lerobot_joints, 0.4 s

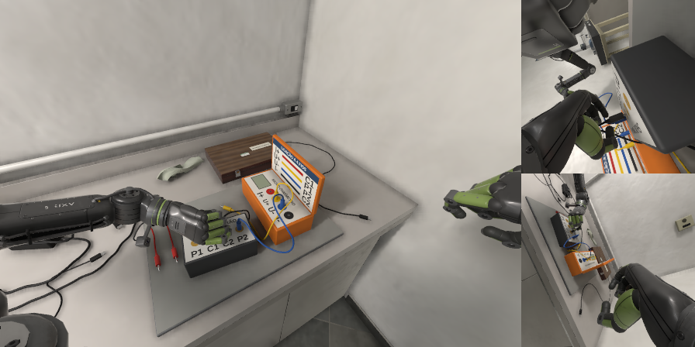R joints 47 46 2 132 -90 94 160, 386 -198 1191, 47 12 -87, 26 93 27, 14, tips 17 27 106, 17 68 108, 6 44 74, -10 40 66, -21 39 60. L joints 60 90 -85 121 -12 39 0, 386 215 1020, 76 -54 -35, 57 82 -3, 9, tips 17 -30 106, 18 -64 108, 6 -43 73, -10 -40 66, -22 -40 59. Torso joints 458. Base. Camera 103 29 1439, 74 26 -63, 33 -94 0
{"right_j1.pos": 46.8, "right_j2.pos": 46.5, "right_j3.pos": 1.7, "right_j4.pos": 131.6, "right_j5.pos": -89.8, "right_j6.pos": 93.8, "right_j7.pos": 160.5, "right_grip.pos": 14, "right_thumb_x.pos": 17.3, "right_thumb_y.pos": 26.8, "right_thumb_z.pos": 106.3, "right_index_x.pos": 17.2, "right_index_y.pos": 67.6, "right_index_z.pos": 107.5, "right_middle_x.pos": 6.3, "right_middle_y.pos": 43.5, "right_middle_z.pos": 74.0, "right_ring_x.pos": -9.6, "right_ring_y.pos": 40.1, "right_ring_z.pos": 66.3, "right_little_x.pos": -21.1, "right_little_y.pos": 38.9, "right_little_z.pos": 59.6, "left_j1.pos": 60.5, "left_j2.pos": 89.5, "left_j3.pos": -84.5, "left_j4.pos": 120.5, "left_j5.pos": -12.1, "left_j6.pos": 38.7, "left_j7.pos": 0.4, "left_grip.pos": 9, "left_thumb_x.pos": 17.3, "left_thumb_y.pos": -30.1, "left_thumb_z.pos": 106.3, "left_index_x.pos": 17.6, "left_index_y.pos": -63.7, "left_index_z.pos": 108.0, "left_middle_x.pos": 6.3, "left_middle_y.pos": -43.5, "left_middle_z.pos": 72.8, "left_ring_x.pos": -9.5, "left_ring_y.pos": -40.3, "left_ring_z.pos": 65.8, "left_little_x.pos": -21.6, "left_little_y.pos": -39.5, "left_little_z.pos": 58.8, "t1.pos": 458.4, "forward.pos": 0.0, "left.pos": 0.0, "turn_left.pos": 0.0}

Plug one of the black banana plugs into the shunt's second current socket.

{"right_j1.pos": 46.8, "right_j2.pos": 46.5, "right_j3.pos": 1.7, "right_j4.pos": 131.6, "right_j5.pos": -89.8, "right_j6.pos": 93.8, "right_j7.pos": 160.4, "right_grip.pos": 15, "right_thumb_x.pos": 17.0, "right_thumb_y.pos": 26.5, "right_thumb_z.pos": 106.7, "right_index_x.pos": 16.8, "right_index_y.pos": 67.4, "right_index_z.pos": 107.5, "right_middle_x.pos": 6.3, "right_middle_y.pos": 43.8, "right_middle_z.pos": 73.3, "right_ring_x.pos": -9.7, "right_ring_y.pos": 40.1, "right_ring_z.pos": 65.5, "right_little_x.pos": -20.8, "right_little_y.pos": 38.8, "right_little_z.pos": 59.7, "left_j1.pos": 60.3, "left_j2.pos": 90.1, "left_j3.pos": -84.6, "left_j4.pos": 120.7, "left_j5.pos": -11.8, "left_j6.pos": 39.1, "left_j7.pos": -0.1, "left_grip.pos": 0, "left_thumb_x.pos": 17.3, "left_thumb_y.pos": -35.1, "left_thumb_z.pos": 106.4, "left_index_x.pos": 18.3, "left_index_y.pos": -55.4, "left_index_z.pos": 108.2, "left_middle_x.pos": 6.3, "left_middle_y.pos": -43.5, "left_middle_z.pos": 74.2, "left_ring_x.pos": -9.6, "left_ring_y.pos": -39.9, "left_ring_z.pos": 65.2, "left_little_x.pos": -21.4, "left_little_y.pos": -39.6, "left_little_z.pos": 58.4, "t1.pos": 458.4, "forward.pos": 0.2, "left.pos": 0.0, "turn_left.pos": 0.0}
